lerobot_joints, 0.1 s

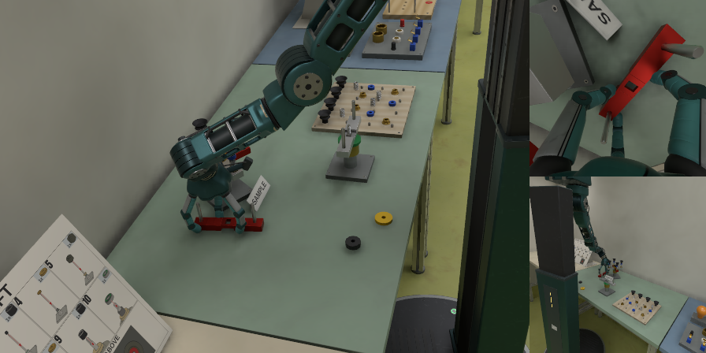R joints -14 31 37 -42 -84 -64, 502 17 18, 0 -7 -100, 3 100 -7, 64, tips 0 -11 155, 52 30 152, -43 25 152. Torso joints 813. Base. Camera 209 1030 877, 14 -80 -59, -99 -8 -12
{"j1.pos": -13.6, "j2.pos": 31.2, "j3.pos": 37.0, "j4.pos": -42.0, "j5.pos": -84.4, "j6.pos": -64.0, "grip.pos": 43, "thumb_x.pos": 0.0, "thumb_y.pos": -11.4, "thumb_z.pos": 154.6, "index_x.pos": 51.6, "index_y.pos": 29.8, "index_z.pos": 151.7, "middle_x.pos": -43.4, "middle_y.pos": 25.1, "middle_z.pos": 152.5, "t1.pos": 813.1, "forward.pos": 0.0, "left.pos": 0.0, "turn_left.pos": 0.0}

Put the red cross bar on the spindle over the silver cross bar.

{"j1.pos": -13.6, "j2.pos": 31.3, "j3.pos": 36.8, "j4.pos": -42.0, "j5.pos": -84.4, "j6.pos": -64.0, "grip.pos": 33, "thumb_x.pos": 0.0, "thumb_y.pos": 9.8, "thumb_z.pos": 142.1, "index_x.pos": 40.1, "index_y.pos": 23.3, "index_z.pos": 152.3, "middle_x.pos": -32.0, "middle_y.pos": 18.6, "middle_z.pos": 150.7, "t1.pos": 813.1, "forward.pos": 0.0, "left.pos": 0.0, "turn_left.pos": 0.0}
